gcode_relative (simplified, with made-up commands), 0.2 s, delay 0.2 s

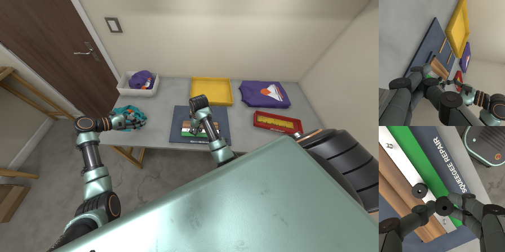R 450 -230 892, 0 0 -100, -55 84 0, 14, tips 0 -15 143, 12 16 145, -12 17 146. L 573 37 1008, 18 -85 -50, 10 -49 87, 0, tips 0 -28 139, 12 -24 156, -12 -19 153. Base. Camera 117 -29 1554, 48 -23 -85, -42 -91 0

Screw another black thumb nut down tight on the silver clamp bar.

T1 G91 G1 X17.7 Y11.0 Z2.8 A-0.1 B0.0 C13.4 S0.0
